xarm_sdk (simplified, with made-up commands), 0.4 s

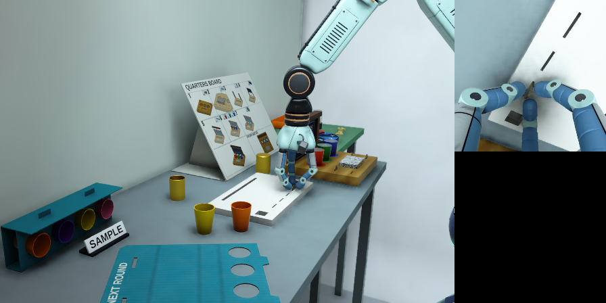R 415 105 31, 0 0 -100, 100 -6 0, 14, tips 0 -15 146, 12 7 147, -13 7 146. Base. Camera 129 1127 398, 40 -88 -26, -91 -42 1
arm.set_servo_cartesian([414.6, 105.0, 31.4, -179.9, 0.0, 86.5])
arm.set_gripper_position(83)
arm.move_thumb(0.0, -15.3, 146.2)
arm.move_index(12.4, 6.9, 146.8)
arm.move_middle(-13.3, 7.3, 146.4)
base.move(0.0, 0.0, 0.0)

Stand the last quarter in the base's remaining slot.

arm.set_servo_cartesian([414.6, 105.0, 31.5, -179.9, 0.0, 86.5])
arm.set_gripper_position(0)
arm.move_thumb(0.0, -8.7, 146.2)
arm.move_index(4.7, 2.8, 146.0)
arm.move_middle(-6.9, 4.0, 146.5)
base.move(0.0, 0.1, 0.0)
